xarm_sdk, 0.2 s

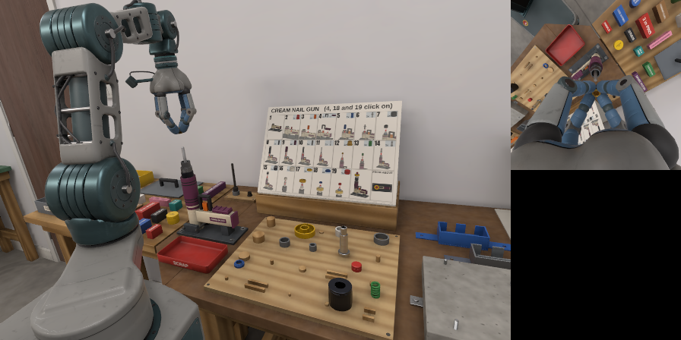R 542 162 320, 0 0 -100, 100 1 0, 11, tips 0 -14 157, 15 0 157, 0 16 157, -15 0 157. Base. Camera -156 -351 446, 88 37 -31, 35 -93 -11
arm.set_servo_cartesian([542.5, 162.5, 320.4, -180.0, -0.1, 90.5])
arm.set_gripper_position(58)
arm.move_thumb(0.0, -13.8, 157.3)
arm.move_index(15.1, 0.0, 156.7)
arm.move_middle(0.0, 16.1, 157.3)
arm.move_ring(-15.0, 0.0, 156.6)
base.move(0.0, 0.0, 0.0)

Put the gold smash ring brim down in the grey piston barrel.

arm.set_servo_cartesian([542.6, 161.6, 316.3, -180.0, -0.1, 90.5])
arm.set_gripper_position(0)
arm.move_thumb(0.0, -7.6, 153.8)
arm.move_index(7.8, 1.0, 152.6)
arm.move_middle(0.0, 6.3, 152.8)
arm.move_ring(-6.4, 1.0, 152.1)
